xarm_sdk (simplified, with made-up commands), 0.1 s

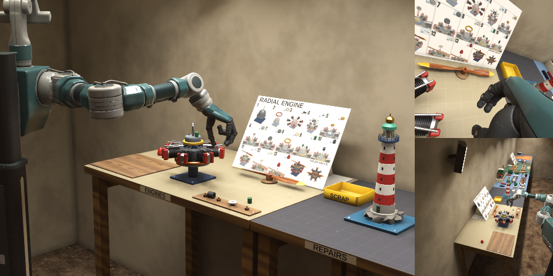R 155 -674 969, 1 0 -100, 42 -91 1, 27, tips 14 25 124, 23 68 125, 6 68 125, -10 39 64, -21 39 59. Base. Camera -1795 -1160 1433, 94 26 -22, 26 -96 0
arm.set_servo_cartesian([154.7, -673.9, 968.7, 179.6, -0.7, 25.1])
arm.set_gripper_position(243)
arm.move_thumb(14.5, 25.5, 124.4)
arm.move_index(23.4, 67.8, 125.5)
arm.move_middle(6.0, 68.1, 125.4)
arm.move_ring(-9.5, 39.4, 64.3)
arm.move_little(-21.3, 39.1, 59.0)
base.move(0.0, 0.0, 0.0)

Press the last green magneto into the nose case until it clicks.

arm.set_servo_cartesian([118.9, -714.4, 941.8, 179.7, -0.2, 16.9])
arm.move_thumb(14.6, 25.0, 124.4)
arm.move_index(23.3, 67.8, 125.5)
arm.move_middle(6.0, 68.4, 125.4)
arm.move_ring(-9.5, 39.3, 65.8)
arm.move_little(-21.3, 39.2, 59.6)
base.move(-0.1, -0.2, 0.0)
